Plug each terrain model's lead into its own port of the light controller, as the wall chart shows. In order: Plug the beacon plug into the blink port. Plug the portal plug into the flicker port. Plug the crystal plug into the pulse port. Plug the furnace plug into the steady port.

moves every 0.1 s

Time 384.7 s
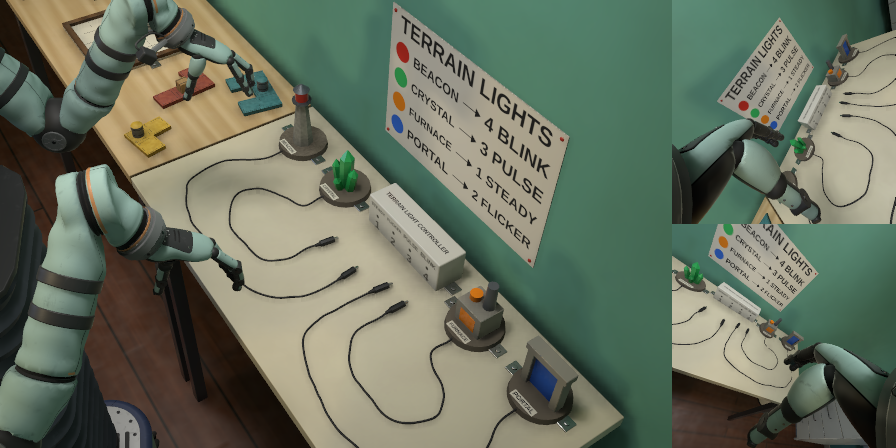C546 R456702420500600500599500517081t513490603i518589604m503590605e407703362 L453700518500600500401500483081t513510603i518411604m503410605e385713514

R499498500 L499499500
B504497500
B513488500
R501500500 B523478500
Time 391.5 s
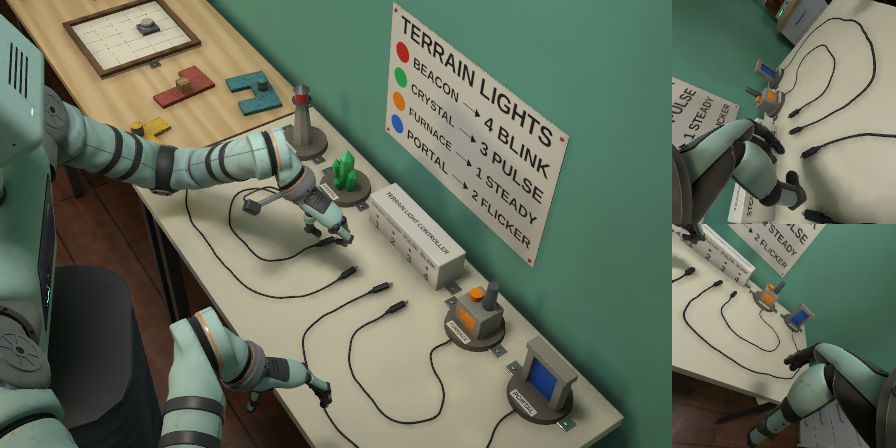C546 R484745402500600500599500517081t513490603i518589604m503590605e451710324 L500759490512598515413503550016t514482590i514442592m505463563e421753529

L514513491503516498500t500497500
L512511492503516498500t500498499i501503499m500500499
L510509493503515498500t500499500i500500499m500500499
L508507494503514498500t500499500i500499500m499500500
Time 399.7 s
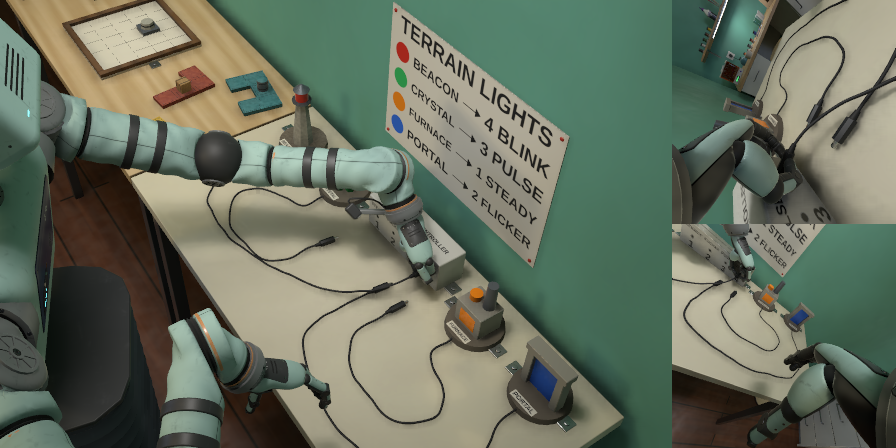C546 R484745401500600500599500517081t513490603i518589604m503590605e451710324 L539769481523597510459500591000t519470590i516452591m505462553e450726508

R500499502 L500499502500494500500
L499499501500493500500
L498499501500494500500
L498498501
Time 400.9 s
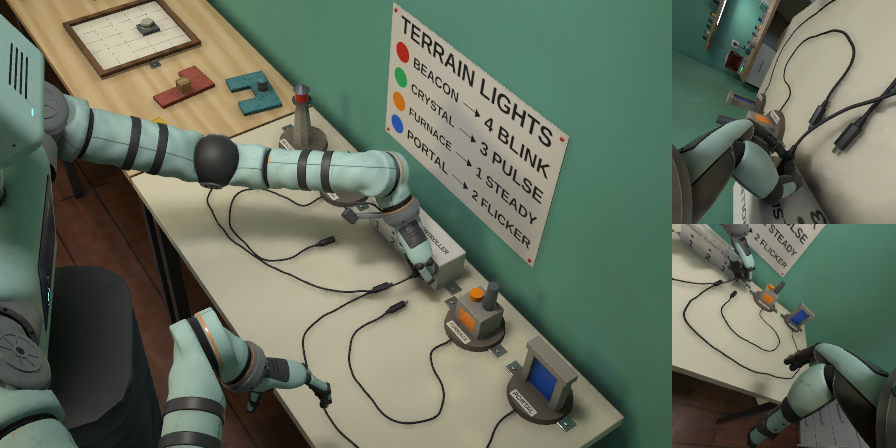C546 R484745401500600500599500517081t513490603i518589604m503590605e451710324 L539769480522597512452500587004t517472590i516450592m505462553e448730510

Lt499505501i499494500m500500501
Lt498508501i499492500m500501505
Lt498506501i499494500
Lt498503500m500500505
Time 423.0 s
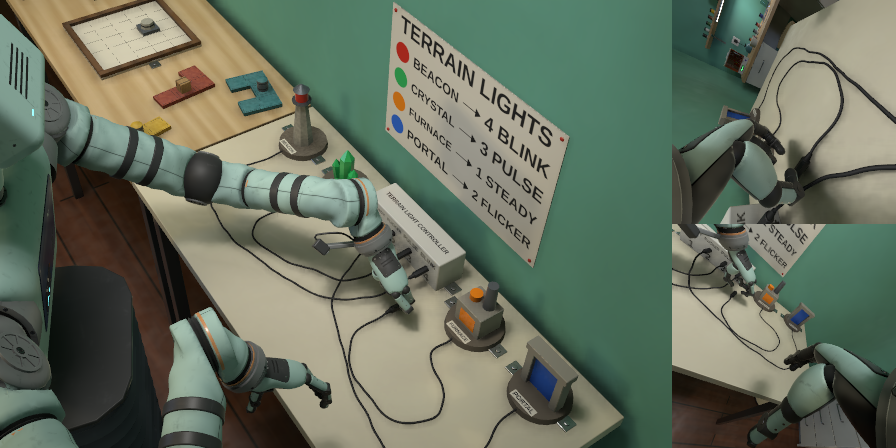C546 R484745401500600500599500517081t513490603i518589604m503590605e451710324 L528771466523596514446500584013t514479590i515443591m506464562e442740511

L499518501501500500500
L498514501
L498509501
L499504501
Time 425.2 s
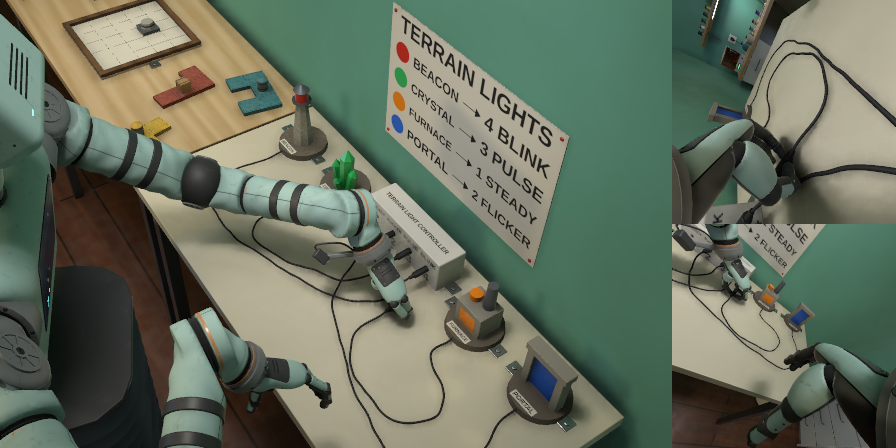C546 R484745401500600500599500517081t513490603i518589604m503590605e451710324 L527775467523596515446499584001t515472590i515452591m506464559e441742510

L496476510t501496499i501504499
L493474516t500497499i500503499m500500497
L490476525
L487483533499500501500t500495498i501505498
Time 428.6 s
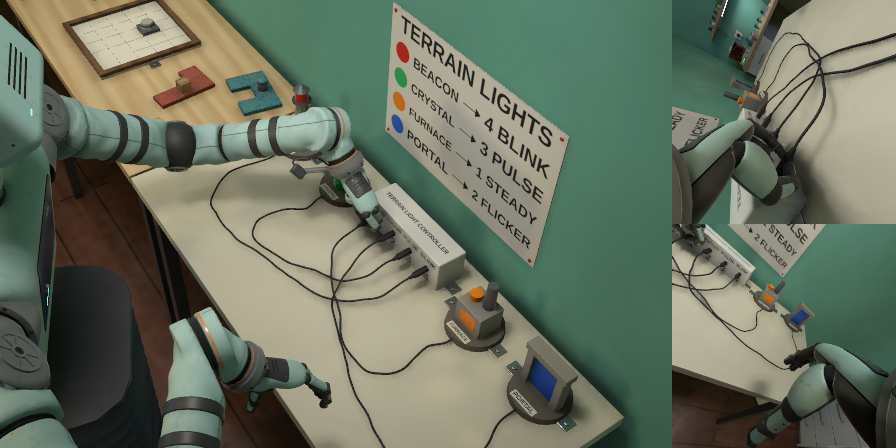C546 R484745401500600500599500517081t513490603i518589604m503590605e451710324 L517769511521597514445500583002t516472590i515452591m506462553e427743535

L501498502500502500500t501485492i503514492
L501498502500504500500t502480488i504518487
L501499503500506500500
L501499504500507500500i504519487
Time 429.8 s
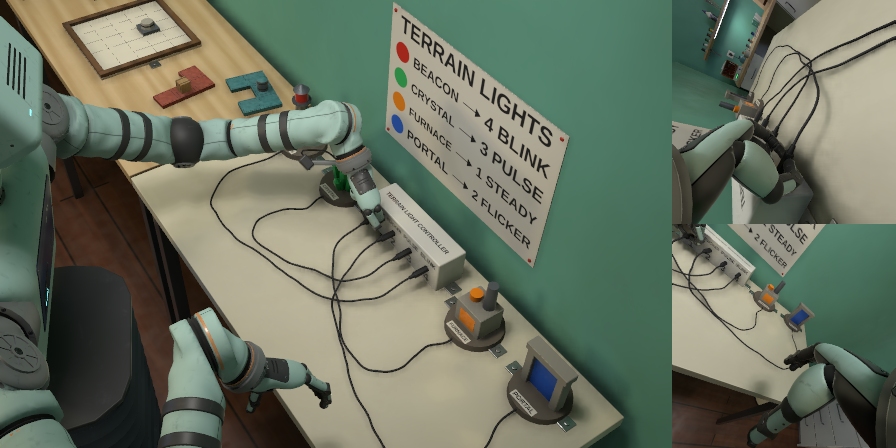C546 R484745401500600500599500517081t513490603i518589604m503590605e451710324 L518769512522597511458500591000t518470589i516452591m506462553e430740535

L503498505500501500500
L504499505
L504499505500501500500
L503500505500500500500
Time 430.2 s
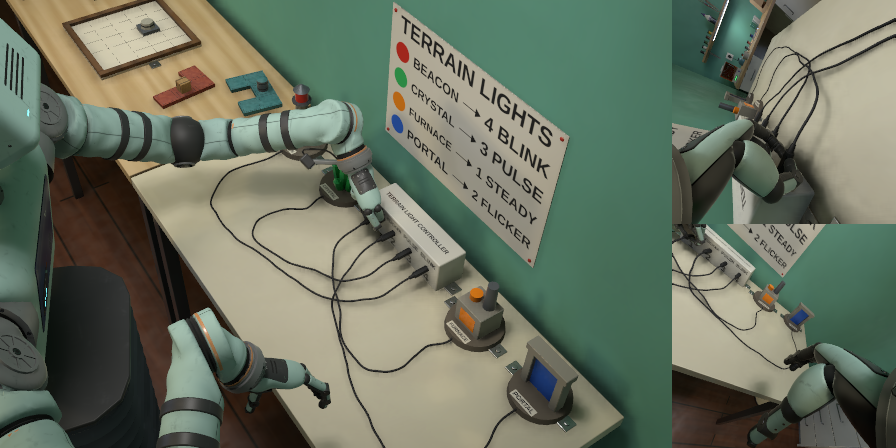C546 R483745401500600500599500517081t513490603i518589604m503590605e451710324 L519769512523597511460499592000t519470589i516452591m506462553e431740534

L501499503499497500500
L500499502499494500500
L499499501500493500500
L499498500500494500500
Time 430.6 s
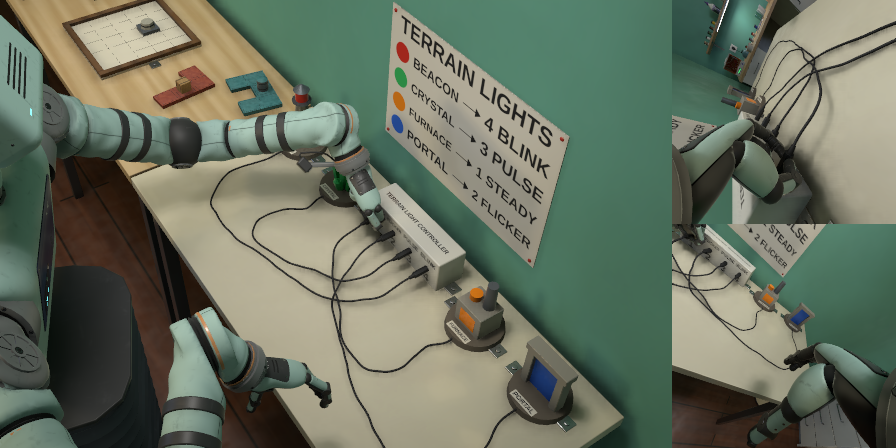C546 R484745402500600500599500517081t513490603i518589604m503590605e451710324 L518769512522597512453500588000t518470589i516452591m506462553e429741535

hold
hold
L500498501500499500500t500485492i503515491
Lt500495497i501506497
Lt500501500i501500500
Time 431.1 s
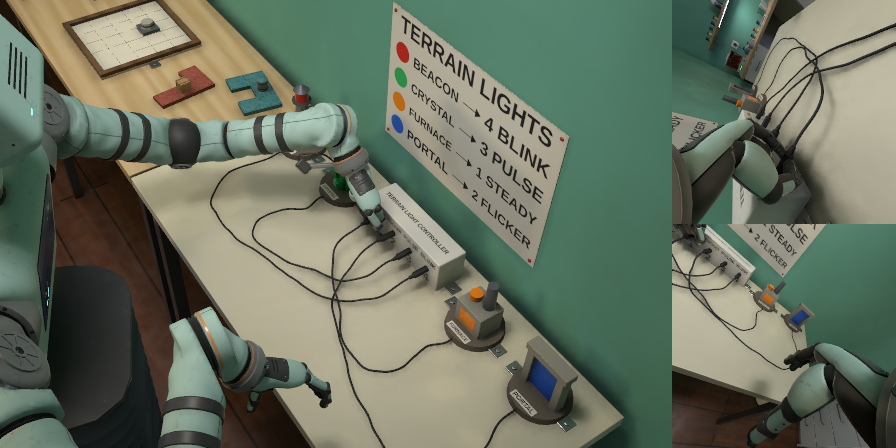C546 R484745402500600500599500517081t513490603i518589604m503590605e451710324 L518769512522597512451500587001t517471590i516452592m506462553e429741535

L500499501t500501500i500499500
Lt500501500i500498500
Lt500502500
Lt499505500i499494499m500500501
Lt497509500i498491499m500501505
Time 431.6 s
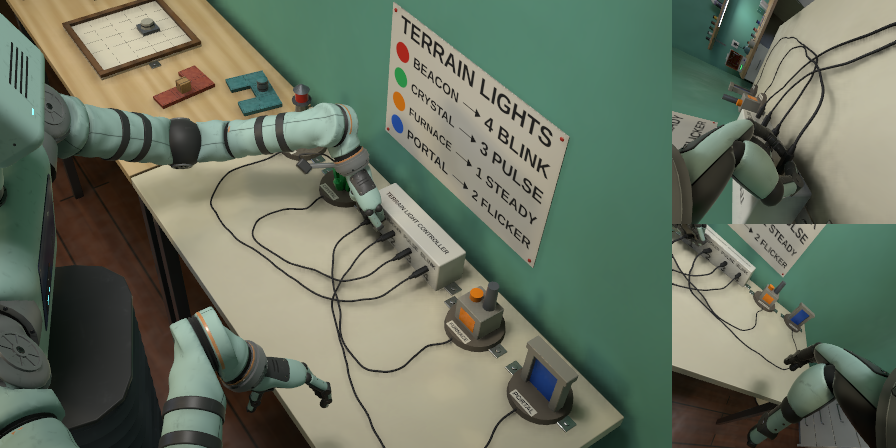C546 R484745402500600500599500517081t513490603i518589604m503590605e451710324 L518769512522597512451500587006t517474590i516449592m506462553e429741535

Lt497507501m500501506
Lt498503501i499497500m500501506
L498497500m499500505
L497491499
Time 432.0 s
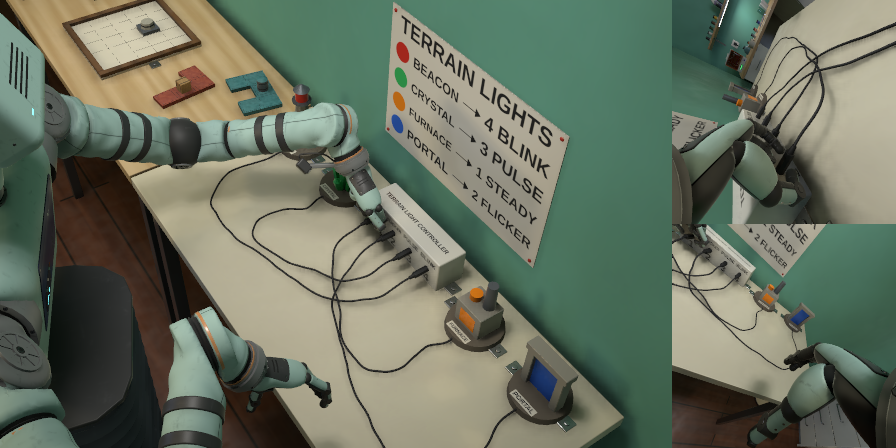C546 R484745402500600500599500517081t513490603i518589604m503590605e451710324 L518769512522597512451500587014t515480591i514442591m506464560e429741535

L497483497
L496474492m500500501
L494467485
L494464477
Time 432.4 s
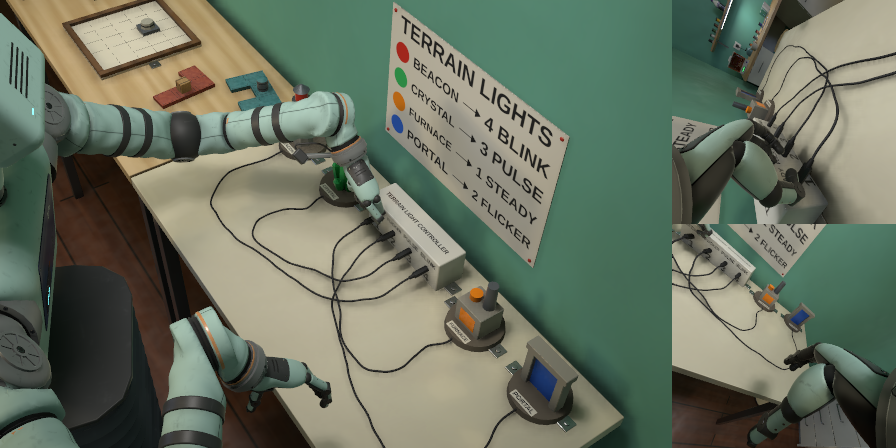C546 R484745402500600500599500517081t513490603i518589604m503590605e451710324 L517761509522597513451500587014t515479591i514442591m505464562e430738537

L495464472
L495464470e515488493
L494464470e516487492
L494466472e515485492
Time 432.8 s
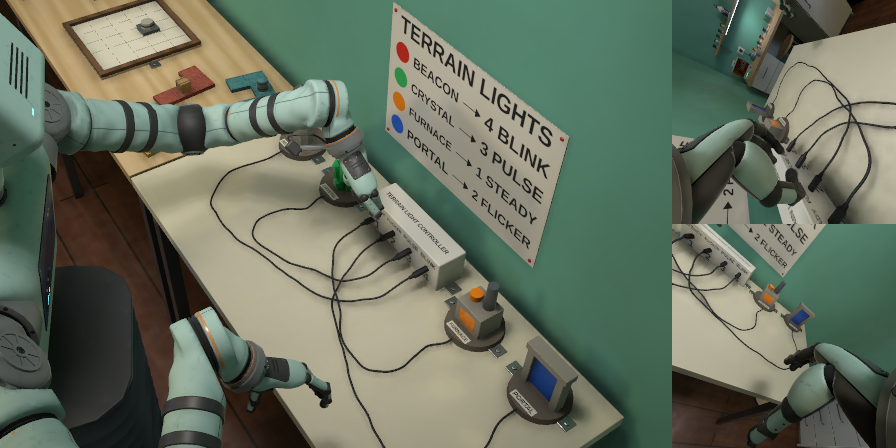C546 R484745402500600500599500517081t513490603i518589604m503590605e451710324 L515744496522597513450500587014t515479591i514442591m505464562e435733536

L495469475
L496475480
L497483486
L498490493
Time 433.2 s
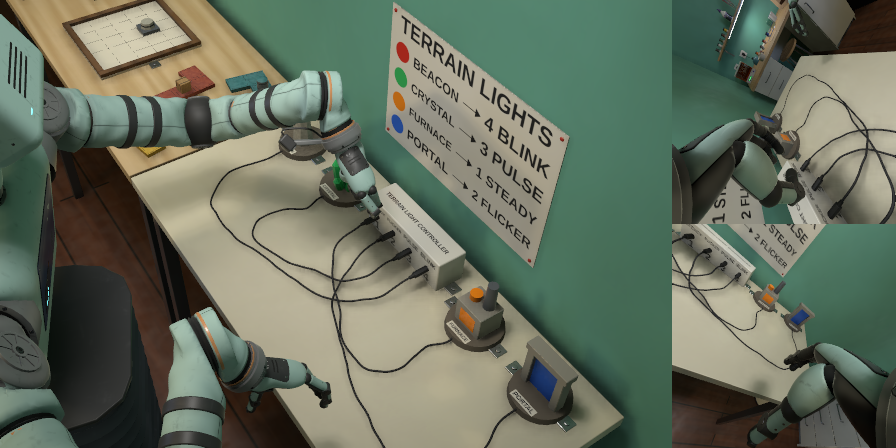C546 R484745402500600500599500517081t513490603i518589604m503590605e451710324 L513733486522597513451500587014t515479591i514442591m505464562e440727533

hold
hold
hold
hold
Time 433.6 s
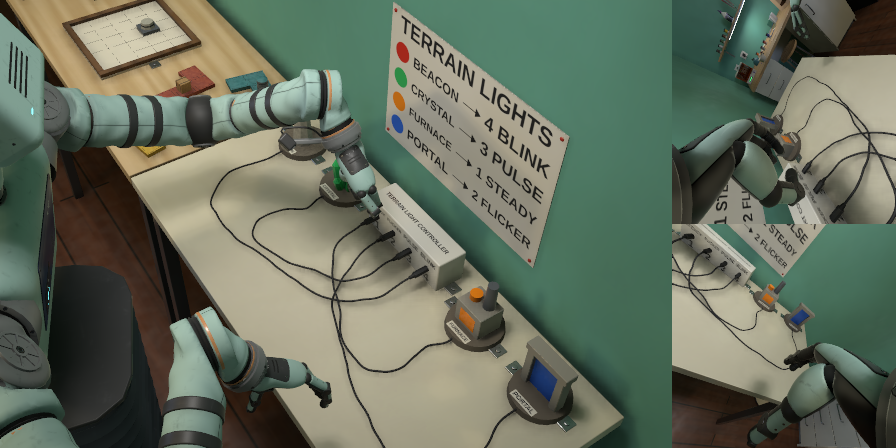C546 R484745402500600500599500517081t513490603i518589604m503590605e451710324 L513733486522597512451500587014t515479591i514442591m505464562e440727533

hold
hold
hold
hold
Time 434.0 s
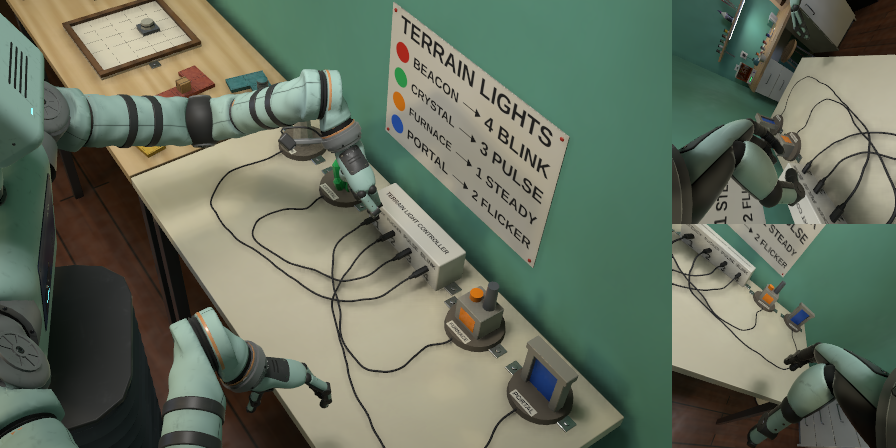C546 R484745402500600500599500517081t513490603i518589604m503590605e451710324 L513733486522597512451500587014t515479591i514442591m505464562e440727533

done
